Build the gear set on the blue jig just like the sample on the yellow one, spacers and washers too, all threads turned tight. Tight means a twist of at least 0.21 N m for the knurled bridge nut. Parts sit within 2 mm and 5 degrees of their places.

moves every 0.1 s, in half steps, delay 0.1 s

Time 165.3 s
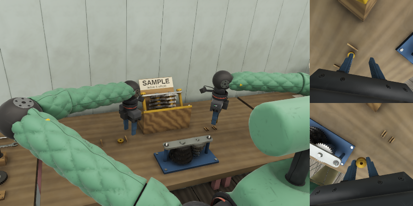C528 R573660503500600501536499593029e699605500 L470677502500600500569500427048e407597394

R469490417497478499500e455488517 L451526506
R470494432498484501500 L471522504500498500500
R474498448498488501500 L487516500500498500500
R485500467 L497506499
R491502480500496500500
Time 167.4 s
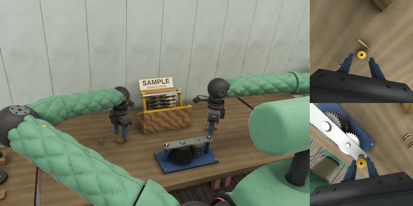C528 R565661486500600500523500597029e690603503 L462684503500600500571500430048e405601393

R502516499 L502532499
R502514499 L502524499
R504512498e497508504 L504514498
R504508498e499506503 L504508498
Re495506503 L502502499
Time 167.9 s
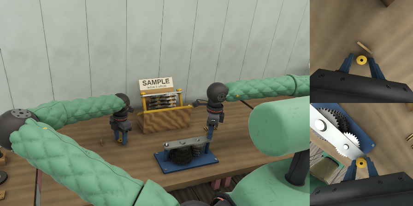C528 R566666486500600500523500597029e690605504 L463692503500600500571500429048e405605394

hold
hold
L501498497500500500460
L501498497500500500460
L502498499500500500460
L502498499500500500460
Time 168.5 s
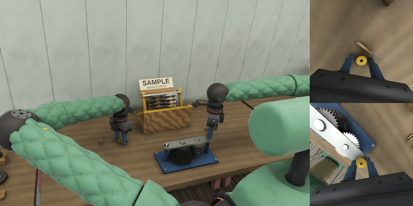C528 R566666486500600500523500597029e690605504 L462693503500600500571500430029e405605394

L502498499501500502490
L504498498501500502490e508496514
L504490498500500500490
L505472497
L515448490500490500500
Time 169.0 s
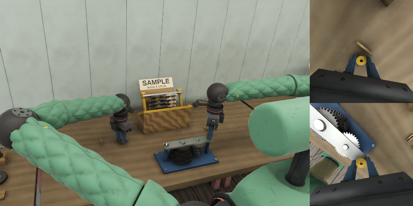C528 R566666486500600500523500597029e690605504 L463692503500600500571500430029e405604395

L532426479500476500500e508470498
L551418468500462500500e512458498
L567424460500450500500e516456500
L575436453498442501500e518458504
L582444449500436500500e519458506
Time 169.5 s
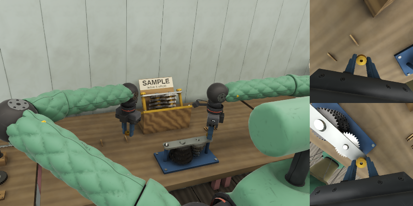C528 R566666486500600500523500597029e690605504 L476673494499600501592501460029e408592390

L584452448499434498500e521458509
L585458448499432498500e523458513
L587462447499432498500e525458514
L587466447500434500500e531454515
L587470447500440500500e532454517
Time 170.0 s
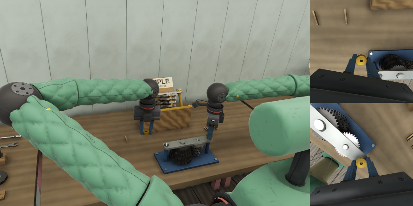C528 R566666486500600500523500597029e690605504 L498663480499600501598500520029e414579390

L582474449499448498500e533456519
L568480457499460498500
L556488465499470498500
R501502497 L542494473500480500500
L527500483500488500500
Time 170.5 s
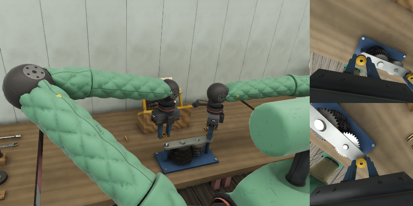C528 R566666486500600500523500597029e690605504 L514659470499600500585500552029e421569393

L513502491500494500500
L504500495
hold
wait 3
L499498498
hold
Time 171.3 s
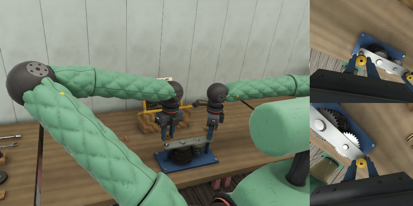C528 R566666486500600500523500597029e690605504 L516659469500600500584500554029e421569394

hold
hold
L501506497
L503516496
L503520496
L502518499
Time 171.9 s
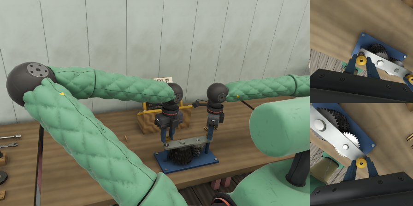C528 R566666486500600500523500597029e690605504 L516663469499600500584500554029e421570395

L502514499e500508513
L501512497e502506512
L501510497e499508512
L501508497e499510512
L501504497e500506509
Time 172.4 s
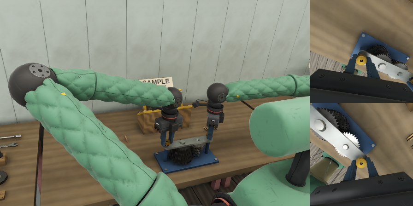C528 R566666486500600500523500597029e690605504 L516666469500600500584500554029e421571396

hold
hold
R501502497500544500500 L501502497500538500500
R501502497500590500500e498488496 L501500497500576500500e485536515
R501502497500610500500 L501500497500590500500
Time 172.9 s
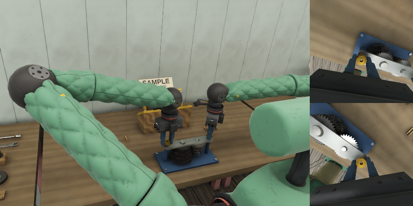C528 R566666486500600500551500586029e690604504 L516666469500600501595500531029e420574396

R502502499500614500500e497480495 L501500497500594500500e485538515
R502502499500612500500 L501500497498596501500
R504500498500610500500e495480496 L501500497498594501500e488534516
R504500498500612500500 L501500497498594501500
R504500498502612499500e493478495 L501500497500594500500e490532512
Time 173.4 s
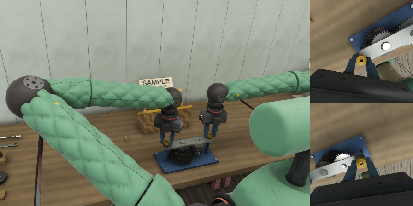C528 R565666486500600500600500502029e690597502 L516666469500600500586500449029e416582398

R504500498500614500500e492476493 L501500497500594500500
R504500498500612500500 L501498497500594500500
R504500498500610500500e492476493 L501498497500594500500e493534513
R504500498499610498500 L501498497500592500500
R504500498501614497500e489474492 L501498497500594500500e493530513
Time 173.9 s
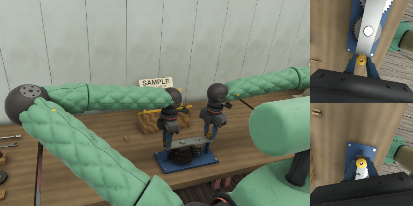C528 R565666486500600500554500416029e689590499 L516666469500600500517500401029e413589399

R504500498501612497500 L501498497501594502500
R504500498500610500500e491472491 L501498497501592502500e495528512
R505500497500614500500 L501498497500594500500
R505498497499614498500e488470490 L502496499500594500500e495528512
R505498497499612498500 L501496497500592500500
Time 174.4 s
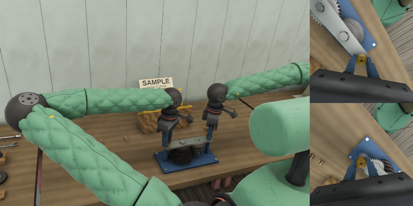C528 R565666487500600500456500410029e688581496 L516666469500600500436500423029e411595401

R505498497499610498500e485468490 L501496497500590500500e496524509
R504498495499610498500 L501496497501592502500
R504498495499610498500e482464487 L501496497501592502500e497524511
R504498495499610498500 L501496497500592500500
R503498496500614500500e480462484 L501496497500594500500e498524510
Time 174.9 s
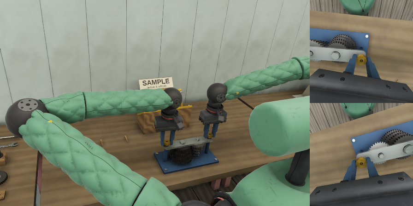C528 R565666487500600500402500480029e686573492 L516666469500600500401500489029e410600402

R503498496500612500500 L501496497500594500500
R503498496499614498500e476460481 L501494497500594500500e498522510
R503498496499604498510 L501494497498586501510
R503498496500566500509 L501494497500556500500
R503498496500524500500
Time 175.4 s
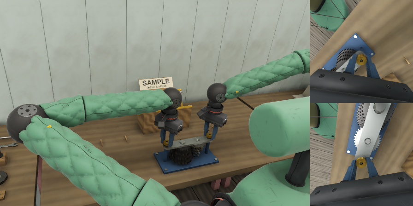C528 R566667486500600500428500569037e682562486 L516666469500600500423500564032e409605403

hold
R502498499499494498500 L503498501498492501500
R502498499500458500500 L503500501500456500500e506492506
R502498499500418500500 L502498499500416500500
R502498499500398500500e509546529 L501498497500396500500e506480499
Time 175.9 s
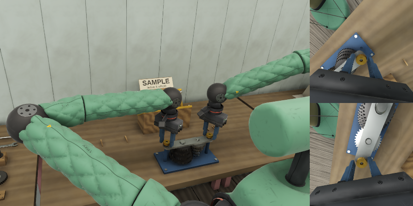C528 R566666486500600500412500548038e683564488 L516666469500600500409500541039e409604403

R502498499500396500500 L501498497500392500500
R501496497500398500500 L502496499501392502500e508480502
R501498497500396500500e504544525 L502496499500392500500
R502498499500394500500 L502496499500390500500
R501498497500394500500e505542522 L501498497500390500500e507480501
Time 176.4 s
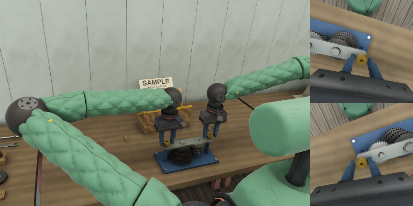C528 R566666486501600500410501456038e686575493 L516666469500600500416500446039e411598401

R501498497500396500500 L501498497500390500500
R501498497500398500500e504540520 L501496497500392500500e510476502
R502498499498398501500e503538519 L501498497500394500500
R502498499498394501500 L502496499500392500500
R501498497500396500500e500538518 L502498499500392500500e510478502
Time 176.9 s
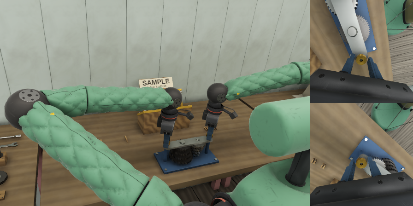C528 R566666486500600500474500403038e688582496 L516666469500600500490500401039e412591400

R499498498500396500500 L502498499500390500500
R499496498500394500500e499532514 L501496497500390500500e512474501
R502498499500394500500 L501498497500392500500
R502498499500396500500e500532513 L501496497500392500500e514472501
R501498497498396501500 L501498497500392500500
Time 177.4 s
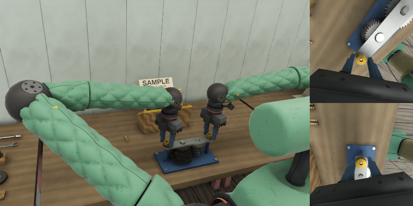C528 R566666486501600500565500424038e689590499 L516666469500600500578500437039e415584398

R501498497500394500500e498530513 L502496499500390500500e516468500
R501498497500396500500 L501498497500392500500
R499496498500396500500e497528511 L500496500500392500500e519466501
R499498498500396500500 L499496498500392500500
R501498497500394500500e497528511 L501496497502390499500e522464499
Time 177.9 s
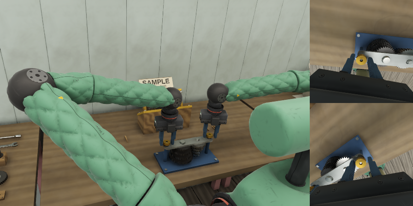C528 R566666486500600500598500520038e690599502 L516666469500600500591500542039e420573396

R501500497500398500500 L501498497502392499500
R502498499500394500500e496526509 L502498499500390500500e527462504
R502498499500396500500 L502498499500392500500
R499496498500394500500e496526509 L502496499500390500500e532458501
R499498498500402500500 L501496497500398500500
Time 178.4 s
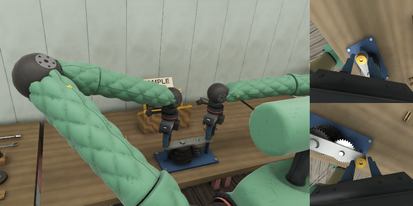C528 R566666486500600500540500591038e690605504 L516666469500600500514500599039e427561394

R501498497500440500500 L501496497500436500500
R501498497500476500500 L499498498
hold
R499498498500500500462 L499498498500500500461
hold
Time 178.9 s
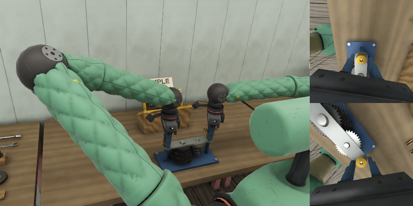C528 R566667486500600500514500599038e690607504 L516666469500600500486500599039e429558394

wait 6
R498496496
hold
hold
R498496496500544500500e496490500 L501496497500546500500e489522513
R500496496500586500500 L501496497500590500500
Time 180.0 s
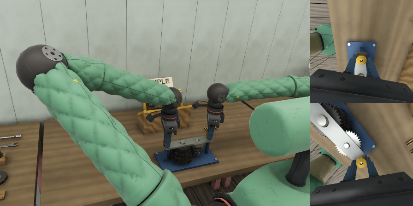C528 R566667486500600500517500599029e690606504 L516666469500600500488500599029e429559394

R498496496500604500500e495480496 L501496497500610500500e469554519
R499496498500604500500 L501496497500608500500
R499496498502604499500e494480497 L502496499500608500500e473548517
R499496498502602499500 L502496499500608500500
R502498499500604500500e495480496 L501498497500608500500e479544516
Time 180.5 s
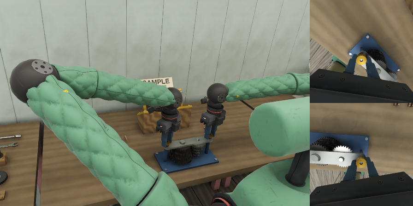C528 R566667486500600500590500544029e690600503 L516666469499600500576500565029e421571396

R502498499500606500500 L501498497500608500500
R502498499502604499500e493478495 L501498497500608500500e483542516
R502498499502604499500 L501498497500610500500
R502498499502606499500e493476495 L501498497500610500500e485540515
R502498499500606500500 L501498497498610501500
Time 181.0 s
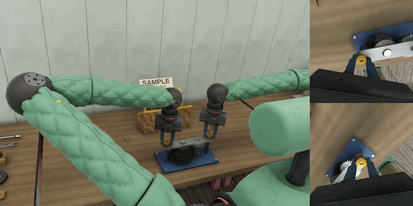C528 R565667486500600500592500461029e689595501 L516666469500600501598500481029e417579397

R504498498500604500500e492476493 L501498497498610501500e490536515
R504498498501604497500 L502498499500610500500
R504498498501606497500e489474492 L501498497500608500500e491534514
R504498498500604500500 L501498497500606500500
R505498497500604500500e491472491 L501498497500608500500e492532511
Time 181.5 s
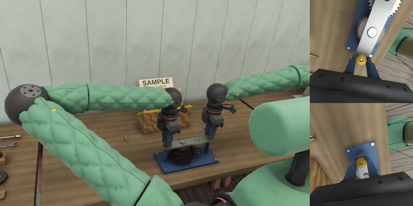C528 R565667486500600500511500401029e688586498 L516666469500600500528500404029e413589399

R504498495499604498500 L502498499500610500500
R504498495499606498500e486470491 L501498497501610502500e494532514
R504498495499604498500 L501498497501608502500
R504498495499604498500e485472490 L501498497500608500500e495530512
R503498494499606498500 L501498497500610500500
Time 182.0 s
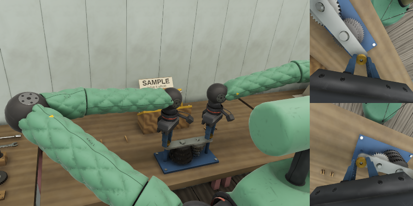C528 R565667487500600500425500434029e686577494 L516666469500600500434500425029e411596401

R503498494500606500500e484468488 L501498497500610500500e497530511
R503498494500604500500 L501498497500608500500
R503498494499604498500e481464485 L501498497500610500500e498528513
R502498495497604499500 L501498497500608500500
R502498495500604500500e478462485 L501498497501608502500e498526513
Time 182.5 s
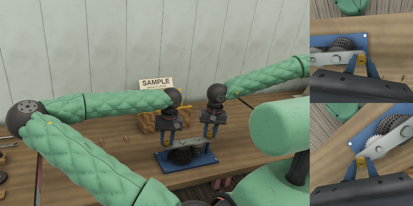C528 R565667487500600500403500524029e684567489 L516666469500600500401500515029e409603402

R502498495500596500510 L501498497501600502510
R502498495500562500509 L501498497500564500500
R500496496 L501498497500524500500
hold
R502498499500492500500 L503498501500492500500
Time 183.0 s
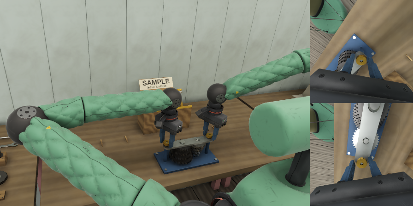C528 R565667486500600501431500572038e681561486 L516666468500600500426500567039e409606403

R502498499500458500500 L503498501500456500500e507490505
R502498499500420500500e506538524 L502496499500416500500
R502498499500398500500 L503496496500394500500
R502498499500394500500 L503496496500390500500e504484500
R501498497500396500500e505546527 L502498499500392500500
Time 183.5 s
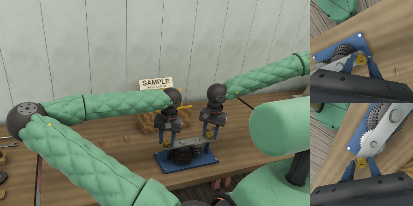C528 R565667486500600500402500522038e684569490 L516667468500600500401500512039e410602402

R501498497500396500500 L500496500500392500500
R501498497500396500500e505544522 L501496497500392500500e508480502
R501498497500394500500 L501498497500390500500
R502498499500394500500e502540521 L502498499500390500500e510476502
R502498499500394500500 L502498499500390500500
